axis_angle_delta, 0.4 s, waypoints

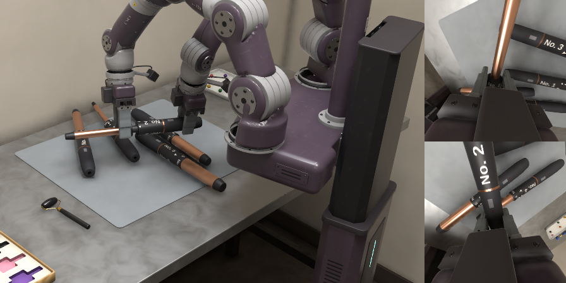R 324 30 964, 20 -18 -96, 74 -62 27, 34. L 430 156 963, -18 16 -97, 75 -62 -24, 34. Base. Camera -467 1422 1814, 40 -78 -49, -87 -49 7

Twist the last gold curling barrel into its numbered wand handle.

right position: 0.0 0.0 0.0; gripper: 2.4
left position: -0.4 -0.5 0.0; rotation: -0.38 0.89 0.25 0.1; gripper: 2.4
base: 0.0 0.0 0.0
